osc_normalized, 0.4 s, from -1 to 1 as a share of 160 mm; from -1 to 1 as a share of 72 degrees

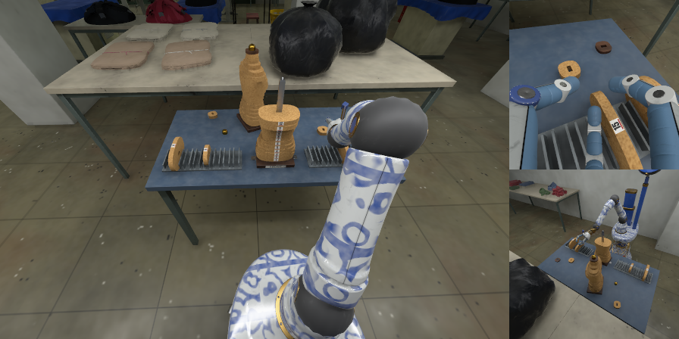R 649 -298 145, 76 -47 -45, -63 -70 -34, 39, tips 0 -28 147, 24 14 146, -24 14 147. Base. Head -7 49. Camera 18 141 644, 66 -8 -75, -12 -99 0

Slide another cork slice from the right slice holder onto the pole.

[-0.115, -0.390, 0.005, -0.076, 0.244, 0.223, 0.45, 0.000, 0.000, 0.000, 0.000, 0.000, 0.000, 0.000, 0.000, 0.000, 0.000, 0.000, 0.000, 0.000, 0.000]
